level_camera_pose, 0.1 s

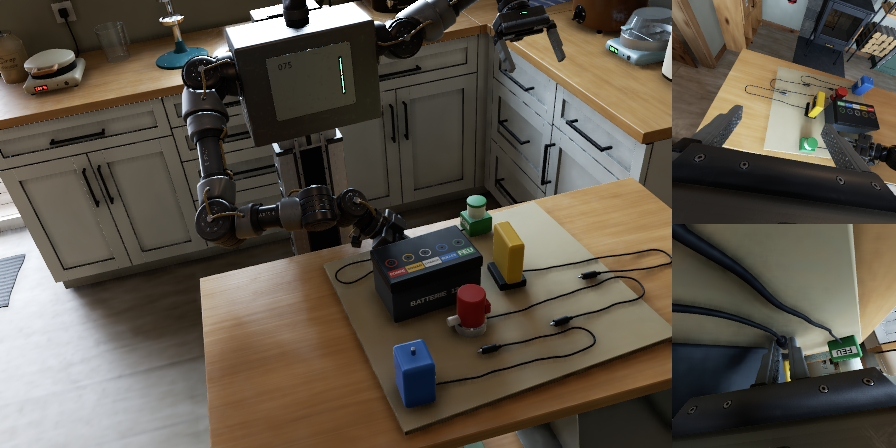R 94 911 1093, 76 63 -13, 16 0 99, 13. L 379 550 1288, 20 64 -74, -96 -1 -27, 110. Base. Camera 939, -7 59 80, 99 12 0
R523728523576563487516500599013 L595637572520564426404499473110 B500500500

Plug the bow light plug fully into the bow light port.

R523726523576563487516500599000
